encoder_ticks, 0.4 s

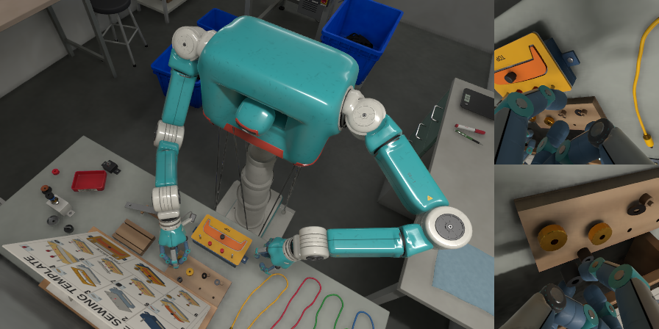R joints 32 5 -29 87 21 -73 0, 530 -20 917, 45 38 -81, 62 52 59, 0, tips 0 24 85, 11 0 124, 0 18 123, -11 0 124. L joints 53 69 -71 120 78 -49 -9, 401 206 966, 16 -44 -88, -30 83 -47, 0, tips 0 -23 85, 20 0 123, 0 -18 123, -20 0 123. Torso joints 554. Base. Camera 680 231 1855, -51 -22 -83, -49 87 8
2413,2100,1720,3033,2286,1214,2053,0,0,24,85,11,0,124,0,18,123,-11,0,124,2656,2835,1244,3411,2935,1496,1944,0,0,-23,85,20,0,123,0,-18,123,-20,0,123,554,0,0,2048

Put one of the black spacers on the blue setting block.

2314,2088,1659,3257,2185,1079,2162,0,0,24,85,-1,0,117,0,18,123,2,0,117,2656,2835,1244,3411,2935,1496,1944,0,0,-23,85,20,0,123,0,-19,123,-19,0,123,553,0,0,2048
